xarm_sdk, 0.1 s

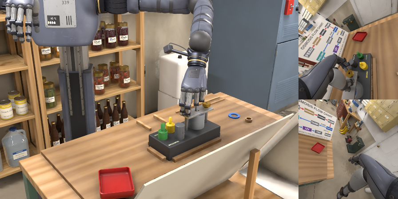R 506 -5 1224, 0 0 -100, 100 0 0, 96, tips 15 -12 123, 21 106 124, 4 106 125, -13 107 122, -28 104 102. L 517 459 979, 0 0 -100, -95 30 1, 26, tips 15 -26 124, 24 -67 125, 6 -67 125, -10 -39 63, -22 -40 56. Base. Camera 1510 294 1445, -92 4 -40, 4 100 0
right.set_servo_cartesian([506.5, -4.7, 1224.2, -179.9, 0.0, 90.0])
right.set_gripper_position(850)
right.move_thumb(15.0, -12.1, 123.1)
right.move_index(21.1, 105.7, 124.2)
right.move_middle(4.0, 106.3, 125.3)
right.move_ring(-12.5, 106.7, 121.6)
right.move_little(-28.1, 104.4, 102.2)
left.set_servo_cartesian([517.0, 458.8, 978.7, 179.7, 0.1, -107.5])
left.set_gripper_position(233)
left.move_thumb(15.0, -26.2, 124.4)
left.move_index(23.9, -67.5, 124.9)
left.move_middle(6.5, -67.4, 125.4)
left.move_ring(-9.7, -39.2, 63.1)
left.move_little(-22.0, -39.6, 56.4)
base.move(0.0, 0.0, 0.0)

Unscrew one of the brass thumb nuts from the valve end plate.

right.set_servo_cartesian([506.9, -4.9, 1224.1, -179.9, 0.0, 90.0])
right.move_thumb(14.9, -12.0, 123.1)
left.set_servo_cartesian([517.9, 458.4, 978.5, 179.7, 0.1, -124.5])
left.set_gripper_position(234)
left.move_thumb(14.4, -26.7, 124.4)
left.move_index(24.4, -67.4, 124.9)
left.move_middle(6.5, -67.5, 125.3)
left.move_ring(-9.7, -39.0, 64.6)
left.move_little(-21.0, -39.5, 58.1)
base.move(-0.1, 0.0, 0.0)
